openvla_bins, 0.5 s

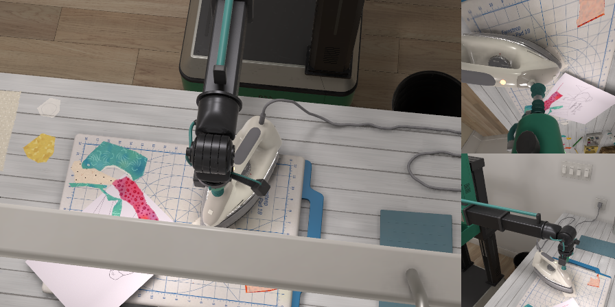R -25 74 1520, 3 38 92, -12 92 -37, 40. Camera 1572, -3 -38 -92

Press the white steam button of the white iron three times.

128 136 144 128 128 128 255
